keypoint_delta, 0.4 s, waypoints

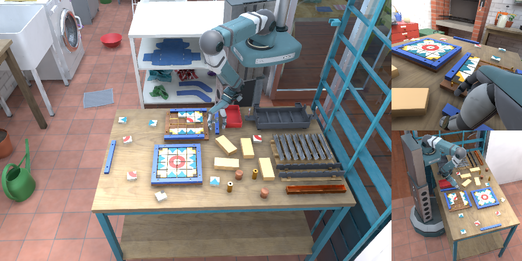R 108 1030 1085, 7 84 -54, -99 0 -13, 31, tips 15 15 125, 15 79 126, 6 43 74. Base. Camera 1067, 0 70 72, 100 0 0

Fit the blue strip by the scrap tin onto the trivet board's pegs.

R500505499488500498510500501t500507500i500490500m500500500 B500500500
